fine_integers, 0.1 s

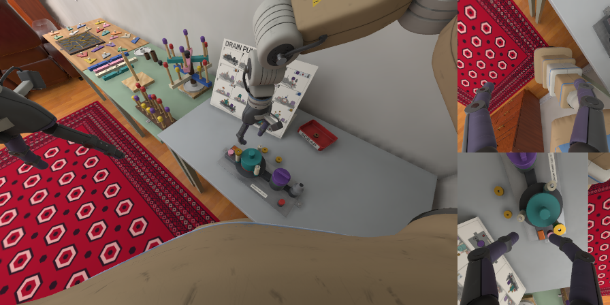R 374 -158 157, 1 0 -100, -39 92 0, 49, tips 0 -33 145, 0 33 146. L 265 242 308, 0 0 -100, 0 -100 0, 126, tips 0 75 146, 0 -74 147. Base. Camera 68 -40 567, 53 -6 -84, -15 -99 -2
37367,-15815,15714,-6203,30707,-39,4858,0,-3265,14543,0,3253,14643,26485,24162,30751,-31391,49,0,12610,0,7456,14602,0,-7407,14654,0,0,0

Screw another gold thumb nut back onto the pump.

38007,-17465,15346,-12988,28594,-48,4892,0,-3274,14541,0,3265,14637,26516,24195,30724,-31389,47,4,12610,0,7457,14601,0,-7408,14653,6,9,4
